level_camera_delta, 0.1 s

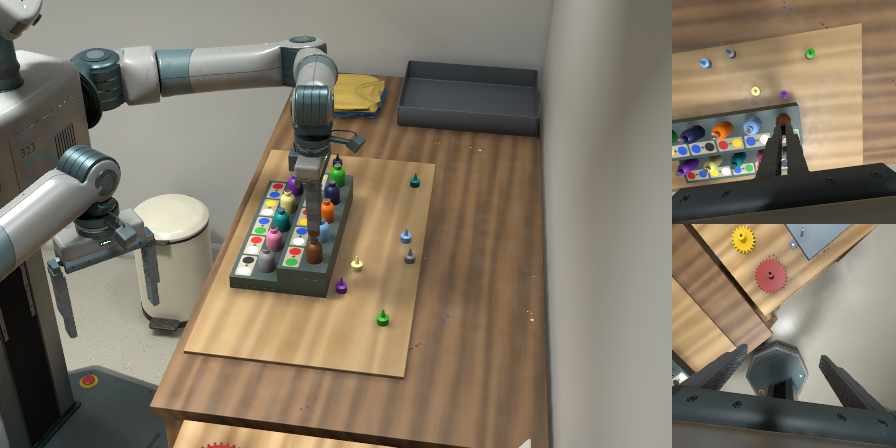R -351 963 1125, 0 100 0, -83 0 -56, 128. L -38 1043 1491, 0 100 0, -16 0 -99, 8. Base. Camera 1211, 0 57 82, 100 0 0

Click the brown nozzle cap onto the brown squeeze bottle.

R500500500 L500502501500500500498 B500500500
